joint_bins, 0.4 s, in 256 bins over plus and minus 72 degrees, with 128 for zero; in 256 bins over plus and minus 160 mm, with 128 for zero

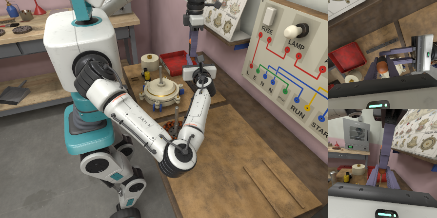R joints 45 53 -55 113 -46 26 -68, 475 -13 200, 27 96 -6, 96 -27 0, 27. L joints 115 6 -97 72 115 -94 49, 476 -10 224, 0 0 -100, -28 -96 0, 29. Torso joints 361. Base. Camera 68 -761 649, 25 70 -67, 94 -35 -2

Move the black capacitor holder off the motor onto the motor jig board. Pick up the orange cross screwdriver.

128 128 127 129 127 126 129 109 128 128 128 128 128 128 128 0 128 128 128 128
